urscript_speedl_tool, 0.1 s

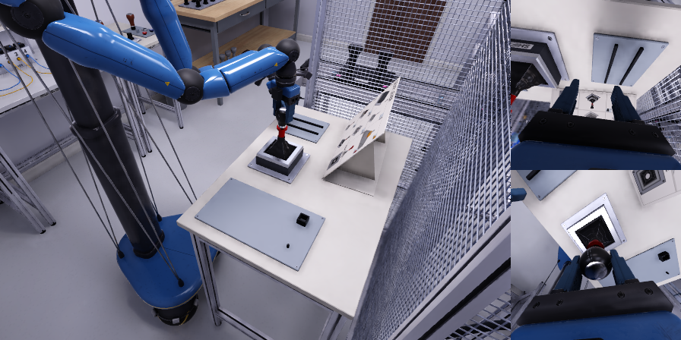R 99 574 897, 1 100 -1, 63 -1 -77, 52. L 138 659 1112, 42 86 -30, 58 0 82, 60. Base. Camera 786, 0 68 73, 100 0 0

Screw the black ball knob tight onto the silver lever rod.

speedl(in_tool([0.000, 0.000, 0.000, 0.03, 0.02, 0.01]), a=5) # right
rq_move(77) # right
speedl(in_tool([0.000, 0.000, 0.000, 0.00, 0.00, 0.00]), a=5) # left
rq_move(92) # left
set_base([0.000, 0.000, 0.00])
